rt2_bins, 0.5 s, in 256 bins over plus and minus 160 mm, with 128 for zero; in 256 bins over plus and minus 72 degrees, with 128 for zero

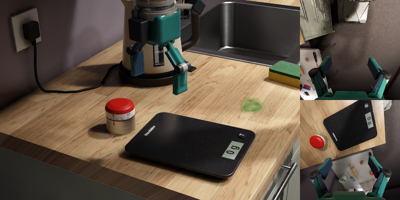R 396 -522 164, 0 1 -100, 29 96 1, 96. L 437 -33 170, 0 0 -100, 0 100 0, 96. Camera 1077 -116 544, -75 -47 -46, -51 86 -3

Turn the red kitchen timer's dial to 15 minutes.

0 92 55 83 128 128 94 0 128 128 128 128 128 128 0
